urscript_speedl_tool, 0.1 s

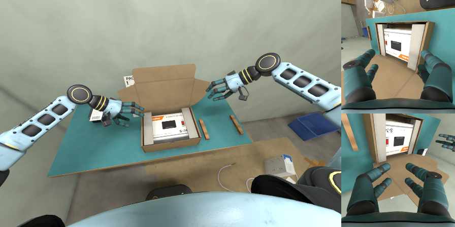R 203 386 403, -66 74 10, -74 -62 -25, 30, tips 19 -23 131, 19 23 131, -19 23 131, -19 -23 130. L -174 446 309, 63 77 10, -76 64 -12, 93, tips 19 54 131, 19 -55 131, -19 -54 131, -19 54 131. Base. Head -9 53. Camera 723, 0 80 60, 100 0 0

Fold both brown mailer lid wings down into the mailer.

speedl(in_tool([0.007, -0.060, -0.054, 0.28, 0.00, -1.81]), a=5) # right
rq_move(187) # right
set_thumb([0.000, 0.000, 0.000]) # right
set_index([0.000, 0.000, 0.000]) # right
set_middle([0.000, 0.000, 0.000]) # right
set_ring([0.000, 0.000, 0.000]) # right
speedl(in_tool([0.000, 0.000, 0.000, 0.00, 0.00, 0.00]), a=5) # left
rq_move(42) # left
set_thumb([0.000, 0.000, 0.000]) # left
set_index([0.000, 0.000, 0.000]) # left
set_middle([0.000, 0.000, 0.000]) # left
set_ring([0.000, 0.000, 0.000]) # left
set_base([0.000, 0.000, 0.00])
set_head([0.00, 0.00])
